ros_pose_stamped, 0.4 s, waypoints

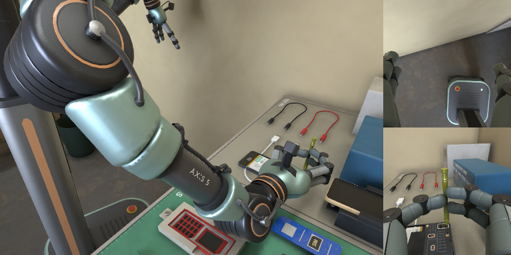R 370 -508 80, 98 18 -1, 18 -98 2, 0, tips 0 -10 130, 12 6 131, -12 6 131. L 439 242 161, 37 0 -93, 0 -100 0, 126, tips 0 75 145, 12 -74 147, -12 -74 147. Base. Camera -73 -733 398, 47 72 -51, 84 -54 0
right_pose: {position: {x: 0.3697, y: -0.5082, z: 0.0795}, orientation: {x: -0.708, y: -0.071, z: -0.700, w: 0.056}}
right_gripper: {position: 0.0000}
right_thumb: {thumb_x: 0.0000, thumb_y: -0.0100, thumb_z: 0.1303}
right_index: {index_x: 0.0115, index_y: 0.0063, index_z: 0.1311}
right_middle: {middle_x: -0.0115, middle_y: 0.0064, middle_z: 0.1312}
left_pose: {position: {x: 0.4393, y: 0.2418, z: 0.1608}, orientation: {x: -0.982, y: 0.000, z: -0.189, w: 0.002}}
left_gripper: {position: 0.1261}
left_thumb: {thumb_x: 0.0000, thumb_y: 0.0751, thumb_z: 0.1454}
left_index: {index_x: 0.0115, index_y: -0.0741, index_z: 0.1465}
left_middle: {middle_x: -0.0115, middle_y: -0.0741, middle_z: 0.1465}
base: {forward: 0.0000, left: 0.0000, turn_left: 0.000}

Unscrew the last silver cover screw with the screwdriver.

right_pose: {position: {x: 0.3708, y: -0.5075, z: 0.0800}, orientation: {x: -0.700, y: -0.157, z: -0.683, w: 0.139}}
right_thumb: {thumb_x: 0.0000, thumb_y: 0.0059, thumb_z: 0.1223}
right_index: {index_x: 0.0115, index_y: -0.0117, index_z: 0.1160}
right_middle: {middle_x: -0.0115, middle_y: -0.0126, middle_z: 0.1131}
left_pose: {position: {x: 0.4400, y: 0.2413, z: 0.1606}, orientation: {x: -0.982, y: 0.000, z: -0.189, w: 0.002}}
